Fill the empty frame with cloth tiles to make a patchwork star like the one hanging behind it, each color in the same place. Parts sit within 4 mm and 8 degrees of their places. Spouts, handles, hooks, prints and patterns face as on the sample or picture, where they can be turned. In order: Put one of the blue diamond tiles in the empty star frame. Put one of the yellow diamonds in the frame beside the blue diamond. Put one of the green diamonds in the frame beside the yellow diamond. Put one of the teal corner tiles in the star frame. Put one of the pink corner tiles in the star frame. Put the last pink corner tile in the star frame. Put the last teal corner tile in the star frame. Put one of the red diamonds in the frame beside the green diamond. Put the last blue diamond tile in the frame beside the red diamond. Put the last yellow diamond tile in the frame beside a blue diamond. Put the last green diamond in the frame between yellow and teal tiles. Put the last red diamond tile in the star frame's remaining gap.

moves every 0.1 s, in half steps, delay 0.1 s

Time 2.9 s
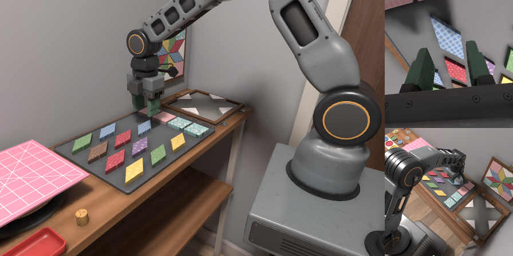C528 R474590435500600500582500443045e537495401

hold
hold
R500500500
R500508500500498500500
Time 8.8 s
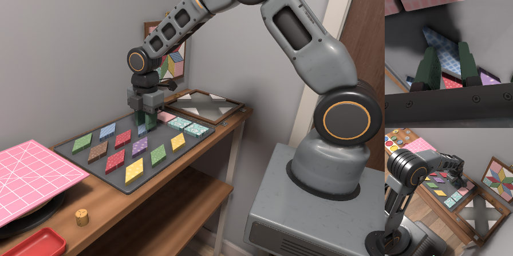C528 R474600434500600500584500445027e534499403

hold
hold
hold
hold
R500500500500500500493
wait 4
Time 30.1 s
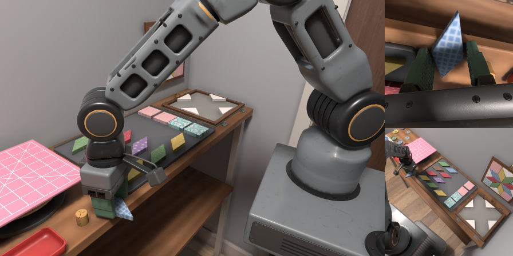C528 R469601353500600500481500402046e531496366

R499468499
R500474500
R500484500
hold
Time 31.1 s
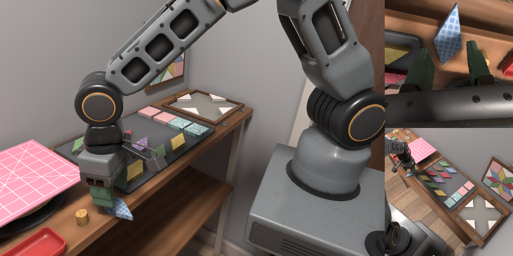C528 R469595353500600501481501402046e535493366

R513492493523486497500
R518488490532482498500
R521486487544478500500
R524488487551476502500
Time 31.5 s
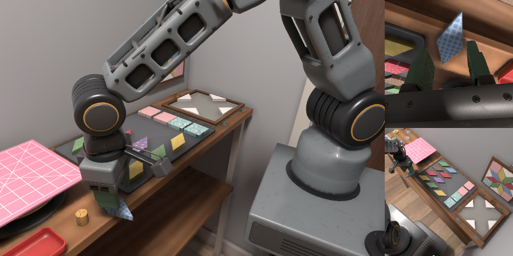C528 R472593351501598518491518402046e536493362

R524492487554474505500
R521494487558472509500
R520496488560470513500
R517500488560468516500
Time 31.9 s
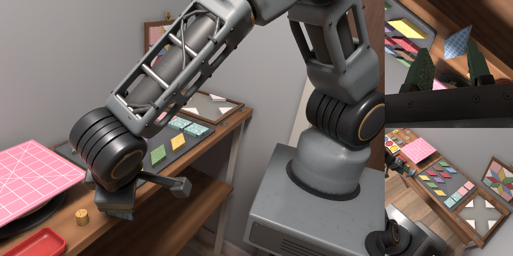C528 R477591348491584554507554416046e538495352

R515506490557466519500
R515510490557462521500
R514516491556458523500
R511520491551456524500
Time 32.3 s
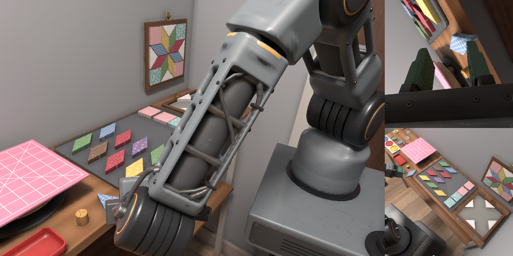C528 R481592346465551578514585450046e539501340

R508526494544452523500
R507528496540452522500
R506528494530456518500
R504526496522462515500
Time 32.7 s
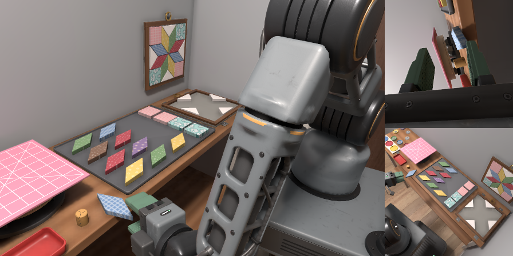C528 R483598344433515573508599486046e538511330

R503520500514470511500
R500514500507478507500
R500508500503488503500
R500504500501496501500
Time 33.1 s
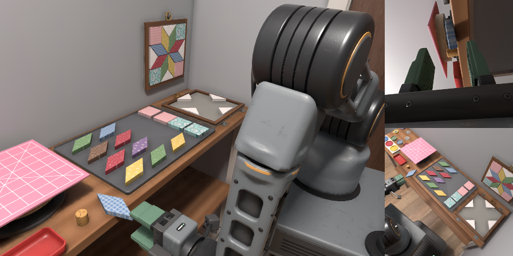C528 R484602344417501556500600499046e535518326

hold
hold
R501498501500500500500
hold
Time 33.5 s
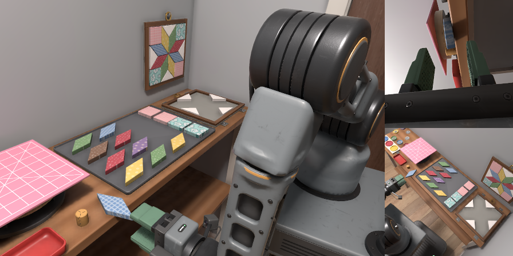C528 R484603344416500555500600500046e535519326

R499500501500500500484
R496500502
R493500504
R487500510
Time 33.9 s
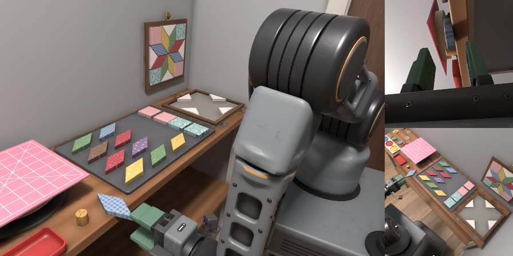C528 R483603344416500555500600500039e534519326

R481502515
R476502516
R475500515
R476500516
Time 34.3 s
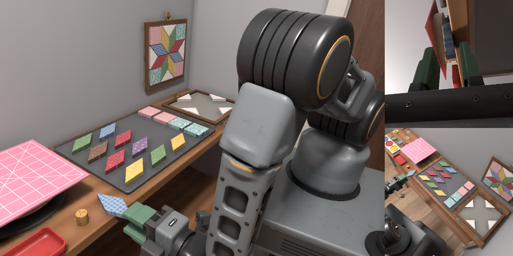C528 R479603347416500555500600500030e532520329

R478502515
R485502510
R492500506
hold
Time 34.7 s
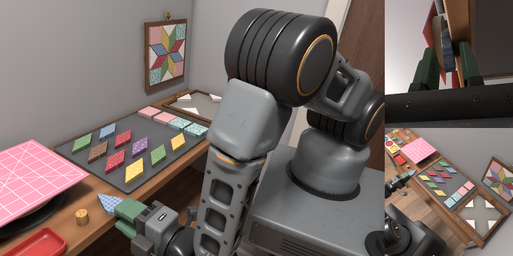C528 R475603350416500555500600500030e529520332

R499500501
hold
hold
R500500500500500500480
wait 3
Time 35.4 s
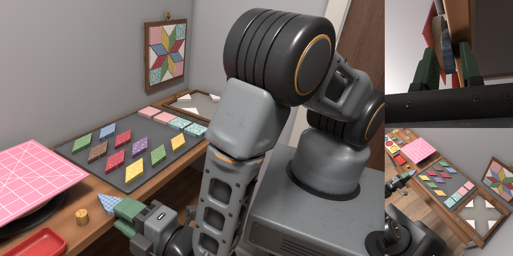C528 R474603350416500555500600500030e528520332

hold
hold
R500500500500500500497
hold
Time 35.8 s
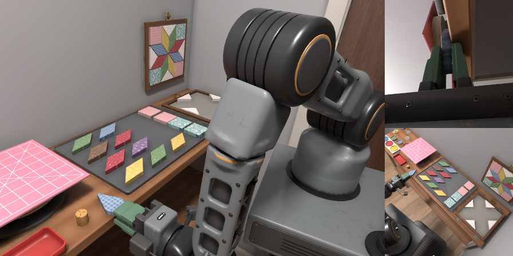C528 R474603350416500555500600500012e528520332

hold
R501494499
R503490497
R506482497
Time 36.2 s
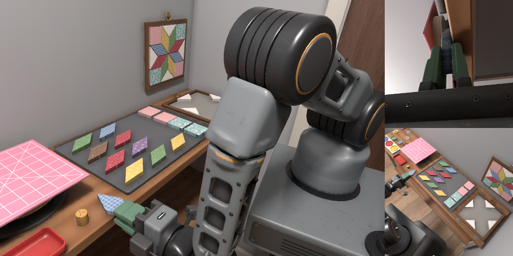C528 R475602350416500555500600500012e529520332

R508476497
R510472496501500499500
R510474493506500497500
R510480493515500490500
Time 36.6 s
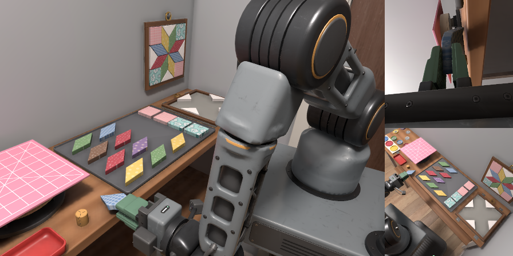C528 R476597349416500555501600501012e531515333

R508486494527500484500
R507492496542500474500
R504498498557500463500
R503500500571500455500
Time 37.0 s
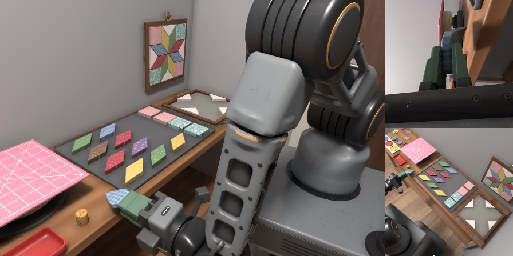C528 R478595347416500555516596525012e534512333

R500500500580500449500
R500500500584500444500
R500500500587500444500
R500500500588500443500
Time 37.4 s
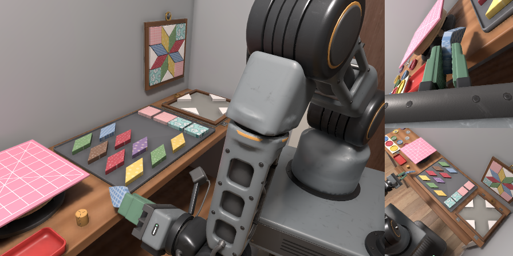C528 R478595347416500554546554571012e534512333

R500500500588500443500
R500500500588500443500
R500500500588500443500
R500500500588500443500
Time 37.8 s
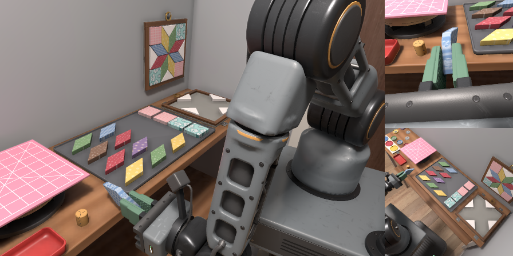C528 R478595347416500554553480582012e534512332

R500500500587500444500
R500500500587500444500
R500500500585500446500
R500500500577500452500
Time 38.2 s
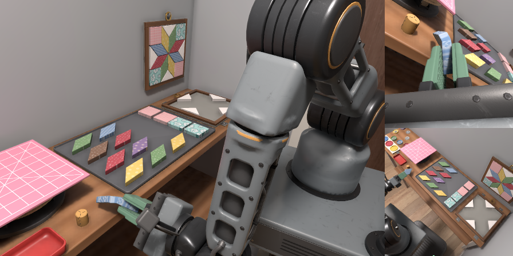C528 R478595347416500555531418548012e534512332

R499500501566500458500
R499500501550500468500
R501498501535500478500
R501500501518500487500
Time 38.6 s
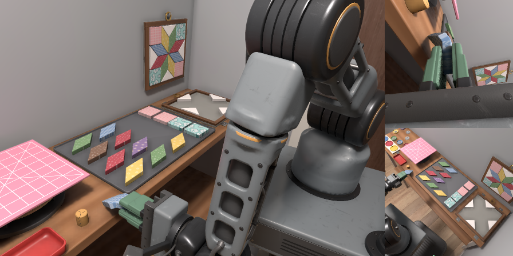C528 R478595347416500555505400507012e534513332

R500500500508500494500
hold
R500500500501500499500
hold
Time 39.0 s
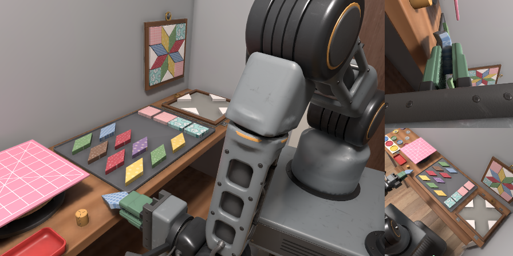C528 R478595347416500555500400500012e534512332

hold
R496500502
R492500506
R485504510
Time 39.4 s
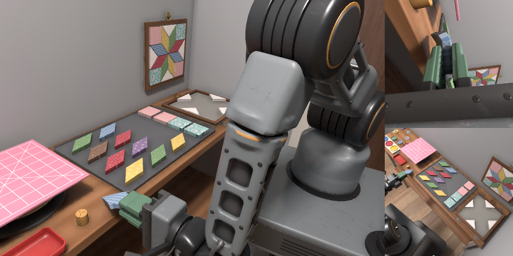C528 R478595348416500555500400500012e534512333

R482508513
R485512510
R490516507
R497520503
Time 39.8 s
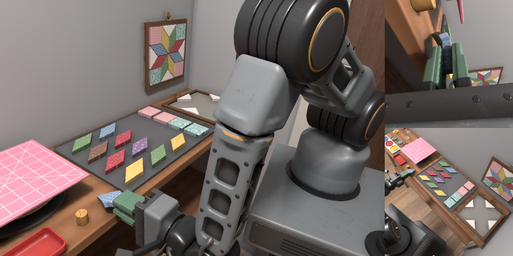C528 R474597350416500555500400500012e531514334

R500522500
R501520499
R503518497
R501512499
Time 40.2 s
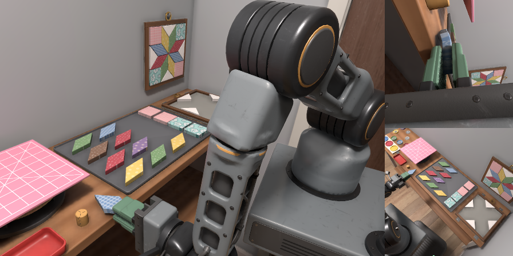C528 R474601350416500555500400500012e529518333

R500508500
hold
hold
hold
